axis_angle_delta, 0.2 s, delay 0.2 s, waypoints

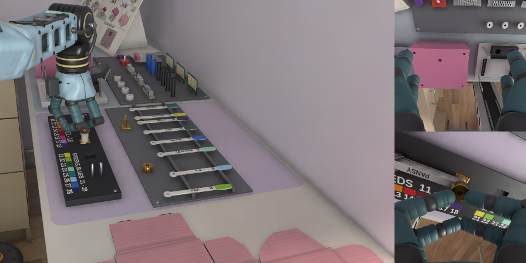R 349 -230 816, 0 0 -100, 36 -93 0, 9, tips 19 -13 109, 19 12 109, -19 6 107, -19 -6 107. L 498 246 1023, 0 0 -100, 0 -100 0, 112, tips 19 66 131, 19 -66 131, -19 -66 131, -19 66 131. Base. Camera 243 -1046 1216, 38 82 -43, 92 -38 8

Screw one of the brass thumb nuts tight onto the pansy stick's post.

right position: 0.0 1.6 -0.1; rotation: 0.01 0.00 -1.00 45.3; gripper: 0.0; thumb: 0.0 0.4 -0.2; index: 0.0 -0.7 -0.5; middle: 0.0 -0.4 -0.3; ring: 0.0 0.4 -0.3
left position: 0.0 0.0 0.0; rotation: -0.14 -0.99 -0.03 0.1
base: 0.0 0.0 0.0
